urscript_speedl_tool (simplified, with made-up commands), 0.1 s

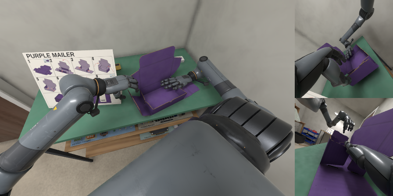R 172 556 440, -47 83 -31, -84 -53 -14, 27, tips 56 104 74, 33 141 99, 6 153 102, -22 146 95. L -83 400 311, 24 92 32, -83 37 -43, 51, tips 17 -14 123, 27 -81 125, 6 -81 124, -16 -81 121. Base. Head -35 55. Camera 558, 0 82 58, 100 0 0

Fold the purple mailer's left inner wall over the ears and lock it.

right: speedl(in_tool([0.004, 0.004, -0.005, 0.00, 0.00, 0.00]), a=5)
right: rq_move(180)
right: set_thumb([0.009, -0.003, 0.008])
right: set_index([0.000, 0.000, 0.000])
right: set_middle([0.000, 0.000, 0.000])
right: set_ring([0.001, -0.008, 0.011])
left: speedl(in_tool([0.002, 0.183, 0.042, -0.17, -0.14, 0.03]), a=5)
left: rq_move(116)
left: set_thumb([0.000, 0.000, 0.000])
left: set_index([0.000, 0.000, 0.000])
left: set_middle([0.000, 0.000, 0.000])
left: set_ring([0.000, 0.000, 0.000])
set_base([0.000, 0.000, 0.00])
set_head([0.00, 0.00])
